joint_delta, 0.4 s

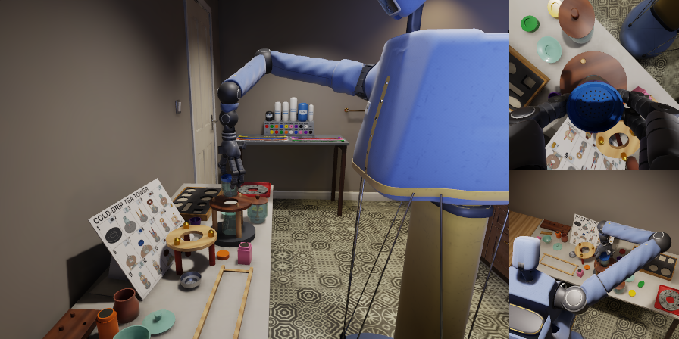R joints 106 41 -116 120 -71 2 41, 652 -208 256, 0 0 -100, -58 82 0, 68, tips 0 -47 177, 15 45 178, -15 44 178. Torso joints 783. Base. Camera 518 1046 661, 2 -96 -27, -100 -2 -1

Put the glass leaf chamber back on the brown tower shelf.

R483500495494508484494485t500519497i500485498m500486498 T502 B500500500
